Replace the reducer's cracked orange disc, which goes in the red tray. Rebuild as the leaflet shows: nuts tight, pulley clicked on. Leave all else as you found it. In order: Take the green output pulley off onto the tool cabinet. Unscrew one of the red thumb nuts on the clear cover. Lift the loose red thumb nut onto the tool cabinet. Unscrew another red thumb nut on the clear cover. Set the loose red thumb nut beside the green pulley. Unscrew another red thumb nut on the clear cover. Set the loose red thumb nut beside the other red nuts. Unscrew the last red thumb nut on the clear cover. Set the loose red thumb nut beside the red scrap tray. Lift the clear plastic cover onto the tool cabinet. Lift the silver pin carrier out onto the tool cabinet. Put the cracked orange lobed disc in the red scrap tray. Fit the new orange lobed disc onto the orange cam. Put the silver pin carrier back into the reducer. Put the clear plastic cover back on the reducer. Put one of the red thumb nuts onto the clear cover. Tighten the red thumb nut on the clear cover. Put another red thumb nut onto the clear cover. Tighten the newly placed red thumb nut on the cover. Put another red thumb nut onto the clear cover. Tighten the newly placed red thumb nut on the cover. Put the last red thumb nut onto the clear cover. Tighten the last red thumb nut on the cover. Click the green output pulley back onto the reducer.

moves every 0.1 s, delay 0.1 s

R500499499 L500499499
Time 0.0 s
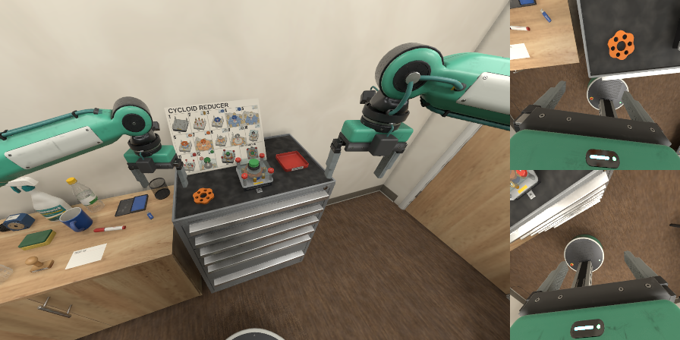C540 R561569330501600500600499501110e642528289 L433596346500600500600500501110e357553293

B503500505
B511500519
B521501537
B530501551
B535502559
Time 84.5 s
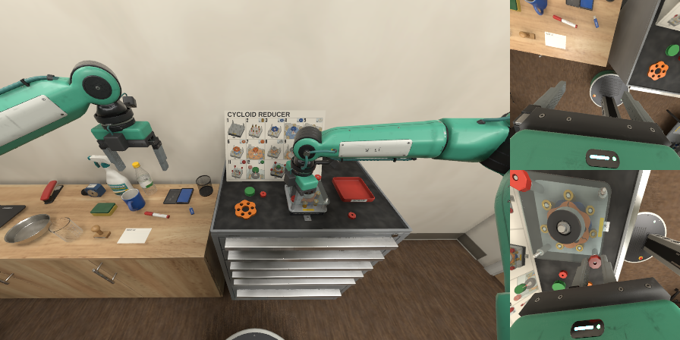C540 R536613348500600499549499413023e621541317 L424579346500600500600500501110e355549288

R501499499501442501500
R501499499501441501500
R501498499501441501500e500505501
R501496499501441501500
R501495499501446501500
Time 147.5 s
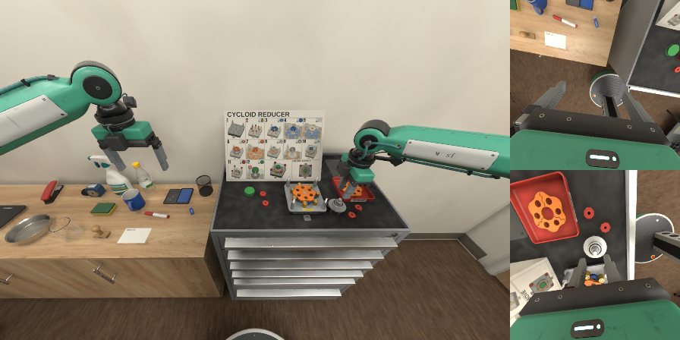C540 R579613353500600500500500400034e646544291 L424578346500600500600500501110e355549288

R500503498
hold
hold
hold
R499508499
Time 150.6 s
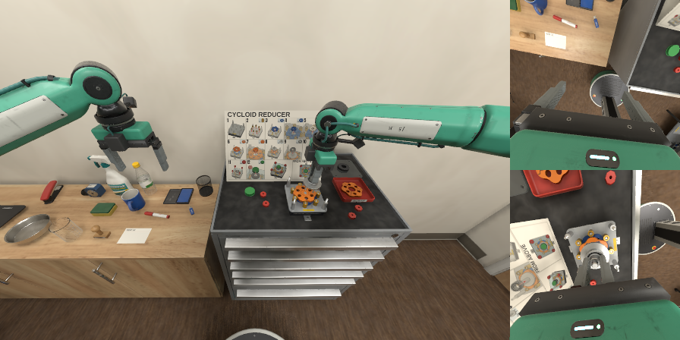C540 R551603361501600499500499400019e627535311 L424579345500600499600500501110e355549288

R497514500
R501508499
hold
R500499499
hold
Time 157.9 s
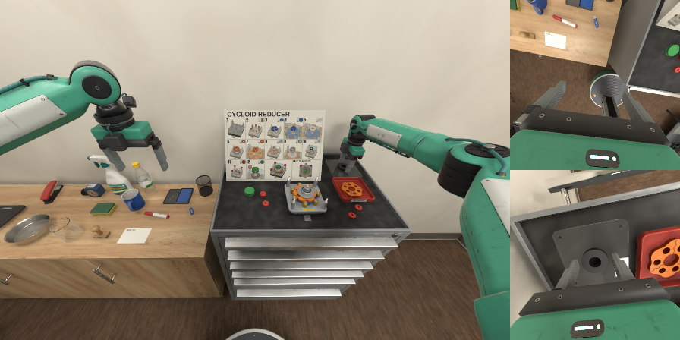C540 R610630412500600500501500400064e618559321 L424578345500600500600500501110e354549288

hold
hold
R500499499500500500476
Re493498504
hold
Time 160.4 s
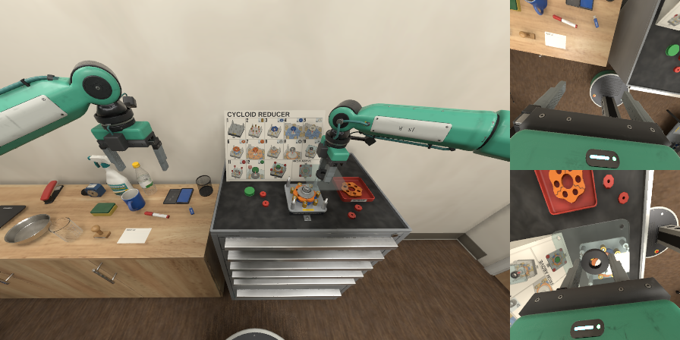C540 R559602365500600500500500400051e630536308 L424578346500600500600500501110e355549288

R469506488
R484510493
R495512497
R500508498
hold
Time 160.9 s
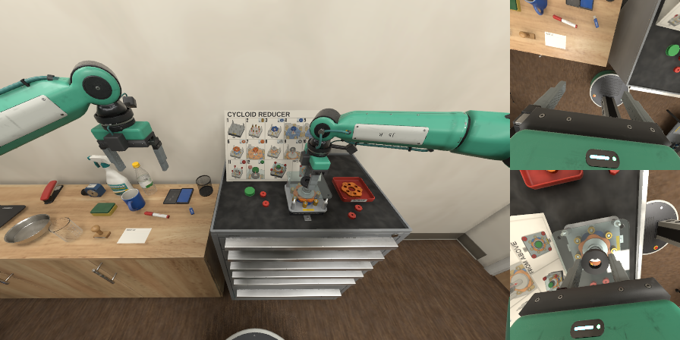C540 R550607362500600500501500400051e626537312 L424578345500600500600500501110e355549288

hold
hold
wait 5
R501499500
hold
hold
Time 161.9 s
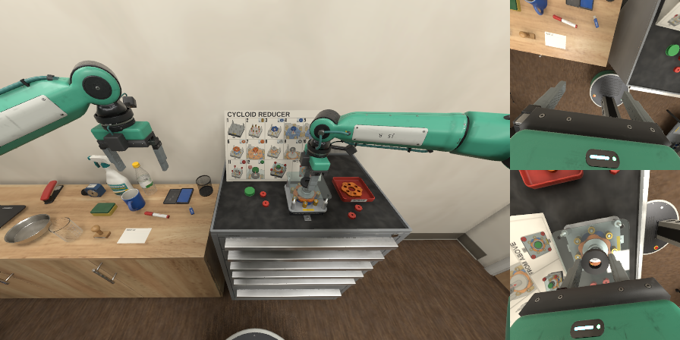C540 R550607362500600500501500400051e626538312 L424578345500600500600500501110e355549288

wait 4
R501500498
R502501498500501500500
R502502498
R501503498
R500504498
R500505499
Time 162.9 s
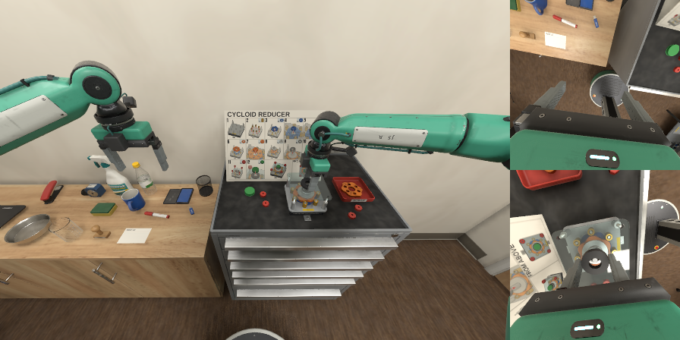C540 R550609362500600500500500400051e627538312 L424578345500600500600500501110e355549288

R500505499
R501505498
R501504498
R501504498
R501504499
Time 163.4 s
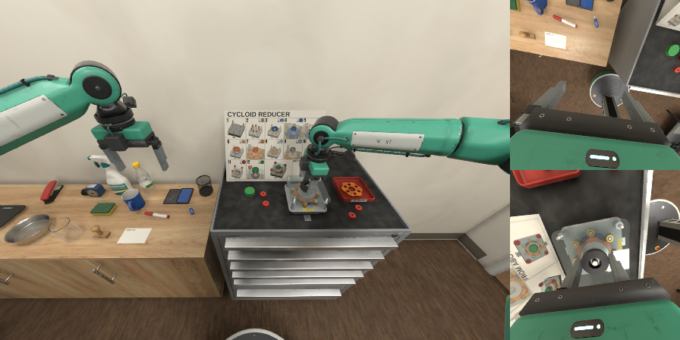C540 R550612361500600500500500400051e627540312 L424579345500600500600500501110e355549288

R501505499
R500505498
R500504498
hold
hold
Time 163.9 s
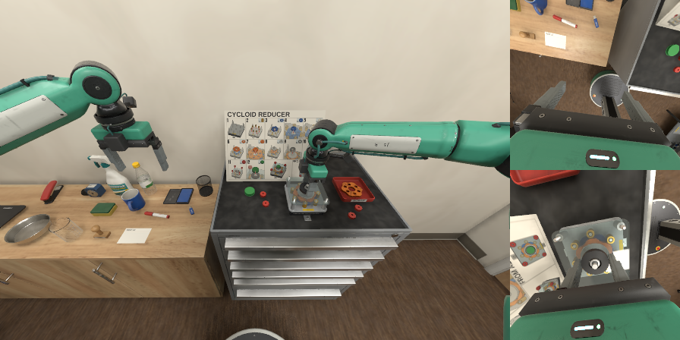C540 R550614362500600500500500400051e626541313 L424578345500600500600500501110e355549288

R501500499500500500513
R501499499
hold
R500496498
R500489498e499493499
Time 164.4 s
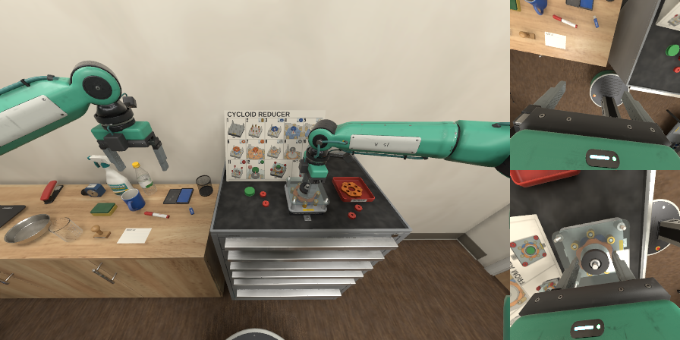C540 R550614362500600500500500400064e626541312 L424578345500600500600500501110e355549288

R501481499500499500500
R504477498500494500500
R509479495500488500470
R520487491500483500500
R531496486500480500500
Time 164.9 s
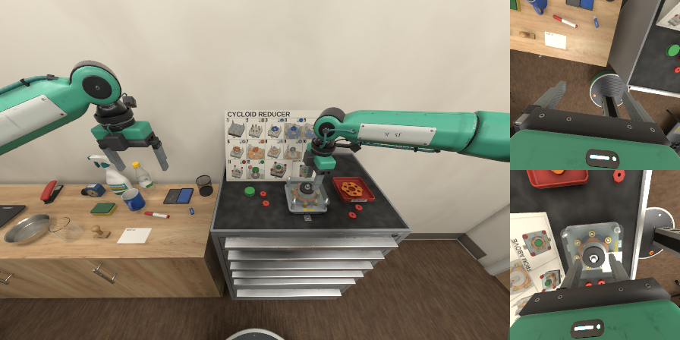C540 R555604360500600500516500401034e631537308 L424578345500600500600500501110e355549288

R541503481500475500500e530510472
R547507478500471500500e532510466
R546511479500471500500
R542514481500472500500
R538521483500473499500
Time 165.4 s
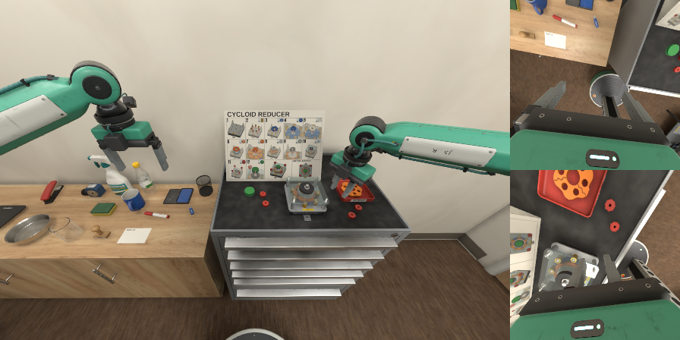C540 R578609350499600500563500422034e647544289 L424578346500600500600500501110e354549288

R533526485500474499500
R525529488500476500500
R516529492501479500500
R508523495501486500500e501506498
R502515498500493500500
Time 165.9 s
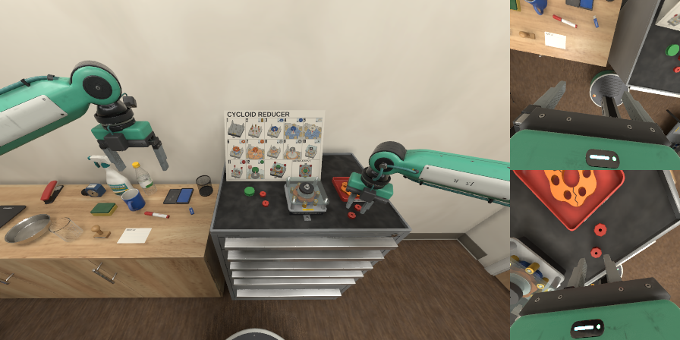C540 R589625344499600500588501453034e654552280 L424578346500600500600500501110e354549288

R500507499
R500503499
hold
hold
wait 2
R499499499
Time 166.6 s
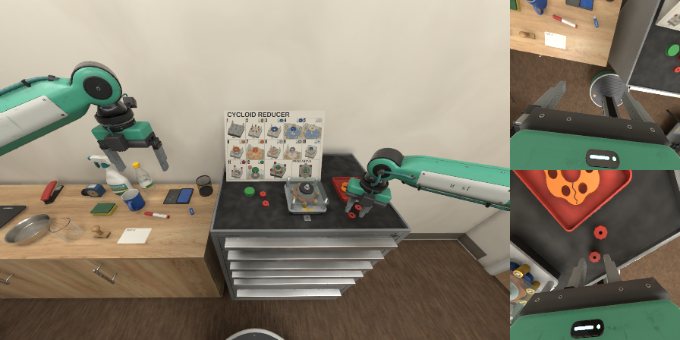C540 R590627344499600500589500455034e654552280 L424579346500600500600500501110e354549288

hold
R499499499
hold
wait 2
R500506499
R500512499
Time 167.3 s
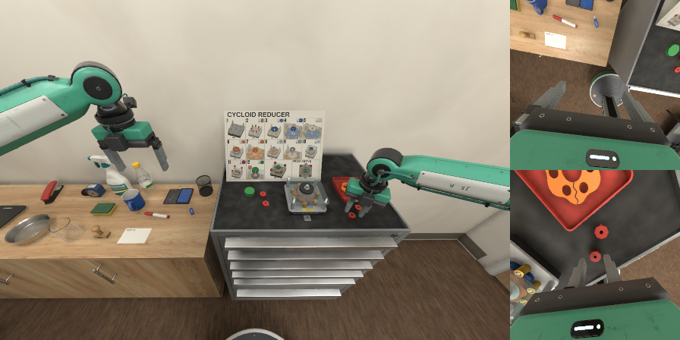C540 R589628344500600500589500455034e654553281 L424579346500600500600500501110e355549288

R500512499
R500509500
R500505499
R500502499
hold
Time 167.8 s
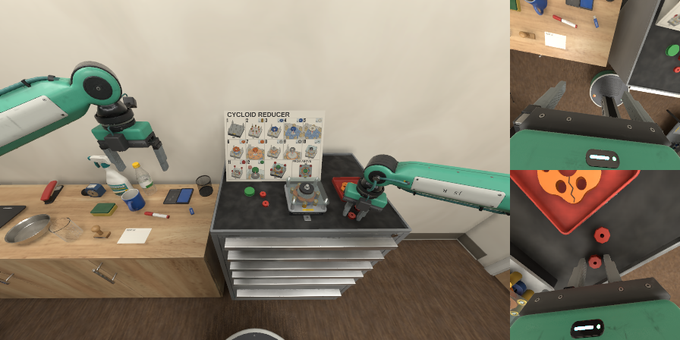C540 R590633344500600500589500455034e653554281 L424579346500600500600500501110e354549288

hold
R500499499500500500478
hold
hold
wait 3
R498490499
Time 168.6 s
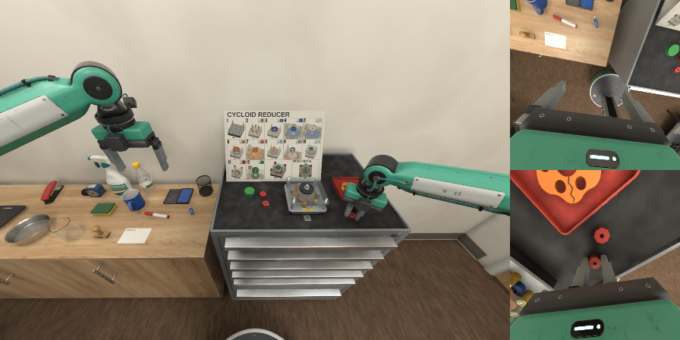C540 R590633344500600500589500455023e653554281 L424579346500600500600500501110e354549288

R495480499500499500500
R487471501
R477466502500498499500e490484516
R468462503e485481523
R464461504500498500500e482480525
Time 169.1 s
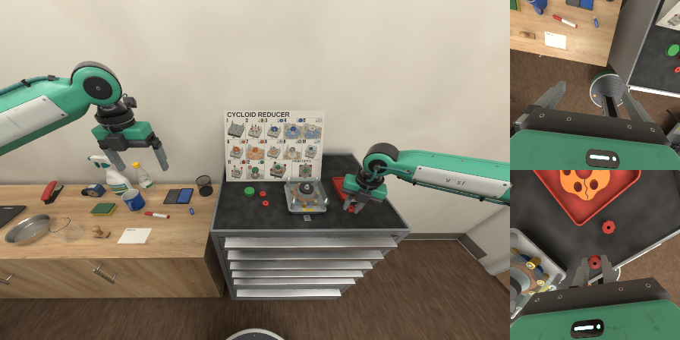C540 R582619345500600500590500457023e649548287 L424578346500600500600500501110e354549288

R463464504
R466471503500498500500
R474485501
R481497501
R491507501
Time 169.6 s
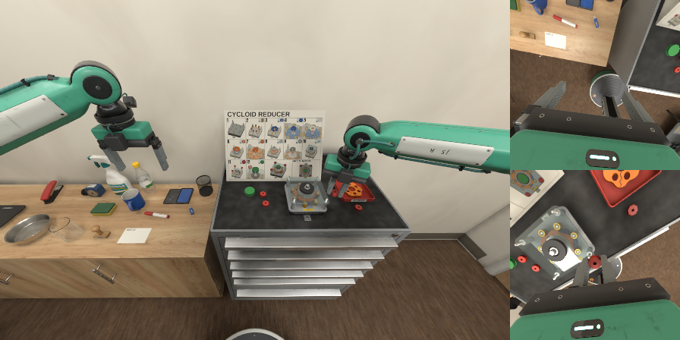C540 R565605348501600500591499460023e641541297 L424578346500600500600500501110e355549288

R498512500500499501500
R500508499
R500502498
hold
hold
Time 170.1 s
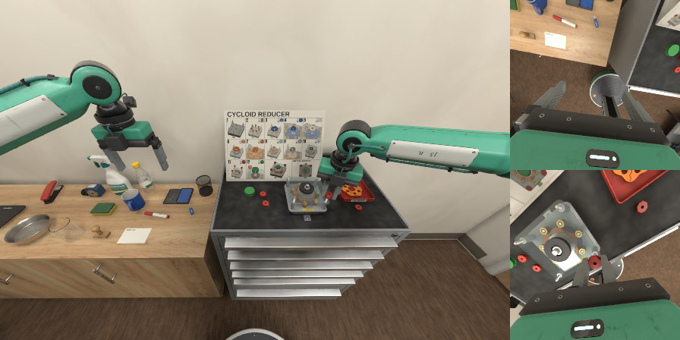C540 R563609348500600500592500460023e641542298 L424578346500600500600500501110e355549288

hold
hold
R501499499
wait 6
R500500499
R500501500
R500503500
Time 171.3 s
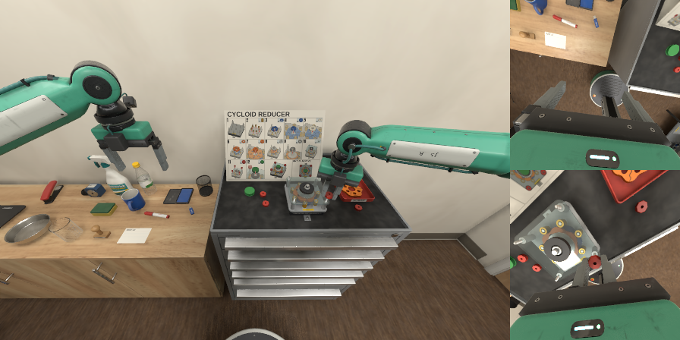C540 R564609348500600500592500460023e641543298 L424578346500600500600500501110e355549288

R500504499
R500505499
R500505499
R500505499
R500505499
